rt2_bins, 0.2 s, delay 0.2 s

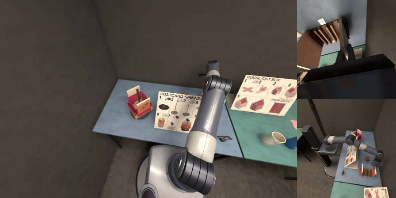R 709 -269 132, 0 -39 -92, 100 0 0, 10. Base. Head 10 53. Camera 15 165 772, 59 10 -80, 17 -99 0

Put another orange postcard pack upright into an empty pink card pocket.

0 128 129 146 128 129 132 239 128 128 128 128 128
